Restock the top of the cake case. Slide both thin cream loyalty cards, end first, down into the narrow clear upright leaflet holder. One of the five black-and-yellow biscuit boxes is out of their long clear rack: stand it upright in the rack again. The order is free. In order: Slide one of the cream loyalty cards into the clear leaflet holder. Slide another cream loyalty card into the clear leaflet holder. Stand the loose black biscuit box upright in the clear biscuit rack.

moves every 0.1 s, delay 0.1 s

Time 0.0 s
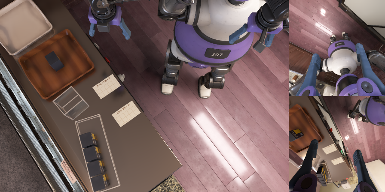C576 R472692351500600500600500490100e534675384 L584692344500600500400500510100e649675371

hold
R499501503499500500500
R496503507497499501496
R491506515492499502500
R486510523488498503496
R483511531485498503500e512496519
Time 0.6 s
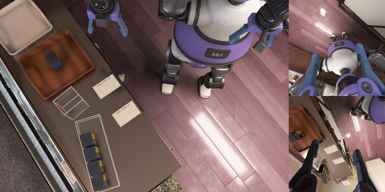C576 R469694356498600492600501491092e536674387 L584692344500600500401500510100e649675371

R481511536483498504494e511499511
R480509537483498505500e507499506
R479506537483499505493e501499503
R479504534485502507500e497500499
R478504528489505508493e496501493
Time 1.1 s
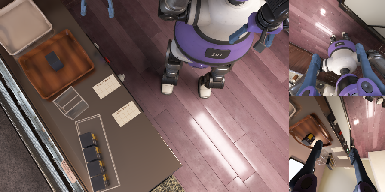C576 R459699376490591460599507493079e540672394 L584692344500600500401500510100e649675371

R482504514495508508500e499505482
R488505499501511509494e506511469
R496507486506512510500e514520456
R504508477509511511500e519530447
R506507481508508508500e511531450
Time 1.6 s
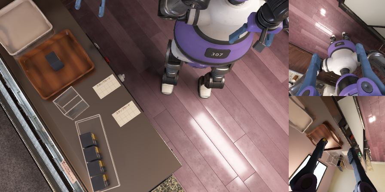C576 R452702379470587460595522478066e542677381 L584692344500600500401500510100e649675371

R503503491e495524462
Re484518470
Re479517473
Re477518475
Re475520477
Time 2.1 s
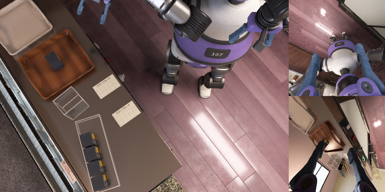C576 R453703374461587468591531473066e539690360 L584692344500600500401500510100e649675371

R501501498501500501494e478521478
R509506488504502505500e505527477
R519512475508504511488e533538475
R530515467509503514500e546550476
R534518465507501515494e540561477
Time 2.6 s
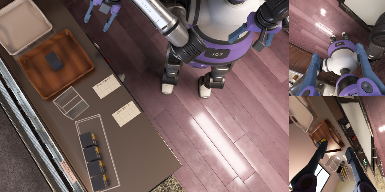C576 R459707367450584477586543473054e538705347 L584692344500600500401500510100e649675371

R534521467504498515500e525572477
R533522469502496515493e511580479
R530522468501494516500e504578487
R525521467500493516493e500573495
R513517466500495516500e491567499
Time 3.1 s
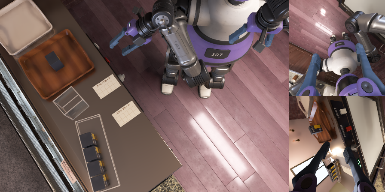C576 R477718348428566478570569481036e551745336 L584692344500600500401500510100e649675371

R500513466502496517494e480560502
R485508466505498516500e476548503
R475504466508500515495e477536504
R469501466510501514500e476527503
R466500468511502513497
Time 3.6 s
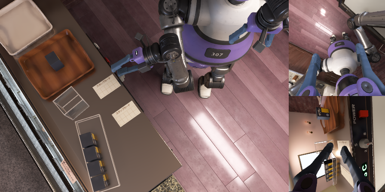C576 R472723329412544480546588491023e542775337 L584692344500600500401500510100e649674371

R469504474510501509500
R477508481508501506500
R487511490505500504500
R495512497
R499508500
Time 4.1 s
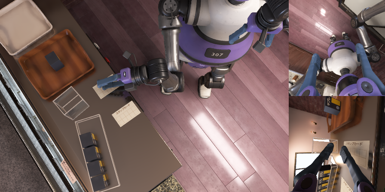C576 R459728319407534487534594505020e533784339 L584692344500600500401500510100e649675371

R500503500500500500500
hold
hold
R499505501
R500509502
